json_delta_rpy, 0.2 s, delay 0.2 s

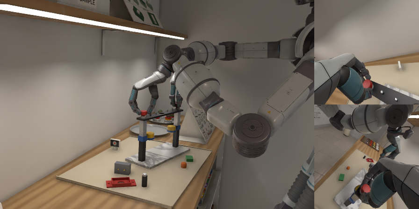R 619 77 1065, 0 0 -100, 11 99 0, 24, tips 21 36 153, 33 81 155, 9 80 154. L 707 321 1064, -1 1 -100, -88 -48 0, 23, tips 22 -36 152, 33 -80 154, 9 -80 154. Base. Camera 303 1468 1327, 28 -94 -19, -95 -30 5

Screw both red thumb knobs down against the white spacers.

{"right": {"position": {"x": -0.1, "y": -0.4, "z": -0.4}, "rotation": {"roll": 0.1, "pitch": 0.0, "yaw": -14.1}, "grip": 0.07, "thumb": {"thumb_x": 0.0, "thumb_y": 2.1, "thumb_z": -0.6}, "index": {"index_x": -0.4, "index_y": -1.3, "index_z": -0.2}, "middle": {"middle_x": 0.1, "middle_y": -1.0, "middle_z": -0.1}}, "left": {"position": {"x": -0.1, "y": 0.4, "z": -0.7}, "rotation": {"roll": -0.2, "pitch": 0.0, "yaw": -14.4}, "grip": 0.07, "thumb": {"thumb_x": 0.0, "thumb_y": -1.1, "thumb_z": 0.1}, "index": {"index_x": -0.4, "index_y": 1.1, "index_z": 0.1}, "middle": {"middle_x": 0.1, "middle_y": 0.9, "middle_z": 0.0}}}
